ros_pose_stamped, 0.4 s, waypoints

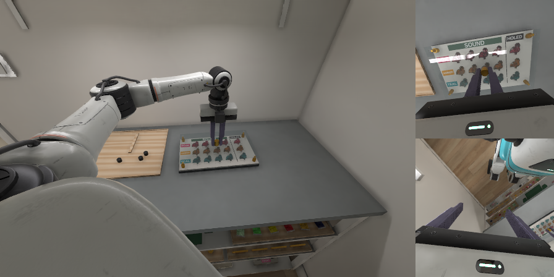R 293 -231 383, 0 0 -100, 0 100 0, 128. L 519 368 68, 0 0 -100, 76 -65 0, 21. Base. Head 43 39. Camera 133 59 487, 57 53 -63, 68 -73 0
right_pose: {position: {x: 0.2927, y: -0.2313, z: 0.3830}, orientation: {x: 0.001, y: 1.000, z: 0.000, w: 0.000}}
right_gripper: {position: 0.1280}
left_pose: {position: {x: 0.5192, y: 0.3681, z: 0.0683}, orientation: {x: 0.908, y: 0.419, z: 0.001, w: 0.000}}
left_gripper: {position: 0.0209}
base: {forward: 0.0000, left: 0.0000, turn_left: 0.000}
head: {pan: 0.750, tilt: 0.681}

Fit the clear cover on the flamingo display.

right_pose: {position: {x: 0.2925, y: -0.2314, z: 0.3831}, orientation: {x: 0.001, y: 1.000, z: 0.000, w: 0.000}}
left_pose: {position: {x: 0.5186, y: 0.3689, z: 0.0588}, orientation: {x: 0.908, y: 0.419, z: 0.001, w: 0.000}}
left_gripper: {position: 0.0000}
base: {forward: -0.0001, left: 0.0000, turn_left: 0.000}
